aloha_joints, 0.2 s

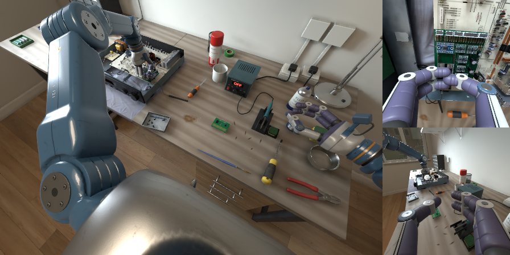R joints 149 24 127 -89 58 107, 517 -79 240, 41 90 -17, 91 -41 0, 19, tips 0 -18 145, 12 17 147, -12 18 147. L joints 121 42 54 -16 -64 150, 567 556 51, 0 -12 -99, 100 1 0, 0, tips 0 3 126, 12 -1 128, -12 -2 128. Torso joints 620. Camera 135 35 606, 44 27 -86, 52 -86 -1
[2.109, 0.739, 0.939, -0.271, -1.122, 2.626, 0.00, 0.000, 0.003, 0.126, 0.012, -0.001, 0.128, -0.012, -0.002, 0.128, 2.600, 0.426, 2.214, -1.552, 1.010, 1.874, 0.15, 0.000, -0.018, 0.145, 0.012, 0.017, 0.147, -0.012, 0.018, 0.147, 0.620]

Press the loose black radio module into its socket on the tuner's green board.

[2.090, 0.740, 0.909, -0.257, -1.134, 2.611, 0.00, 0.000, 0.002, 0.125, 0.012, 0.000, 0.128, -0.012, -0.001, 0.128, 2.599, 0.422, 2.214, -1.550, 1.012, 1.875, 0.15, 0.000, -0.019, 0.145, 0.012, 0.018, 0.146, -0.012, 0.018, 0.146, 0.620]
